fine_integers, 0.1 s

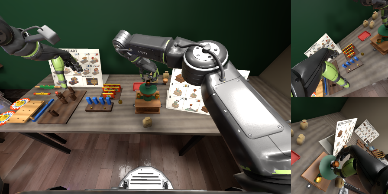R 545 -11 234, -1 0 -100, 12 -99 0, 33, tips 15 22 125, 24 71 126, 6 71 125, -10 40 66, -22 39 60. L 431 299 328, 0 0 -100, -100 0 0, 96, tips 15 12 123, 21 -106 124, 4 -106 125, -13 -107 122, -28 -104 102. Base. Head 0 47. Camera 103 3 559, 69 0 -73, 0 -100 0
54479,-1140,23393,31327,1910,-89,3327,1506,2245,12464,2395,7073,12563,595,7072,12537,-987,4045,6601,-2157,3890,5989,43128,29894,32810,22213,-22192,-20,9600,1506,1198,12309,2108,-10565,12424,400,-10619,12530,-1253,-10691,12154,-2813,-10437,10222,0,0,0,43,8127

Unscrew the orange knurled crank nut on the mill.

54624,-1152,22927,31370,144,-28,3338,1521,2248,12464,2400,7091,12567,593,7090,12542,-994,4054,6545,-2105,3887,5904,43139,29903,32801,22218,-22200,-34,9600,1506,1198,12309,2108,-10564,12424,400,-10618,12530,-1253,-10691,12154,-2813,-10437,10222,-9,9,1,40,8126
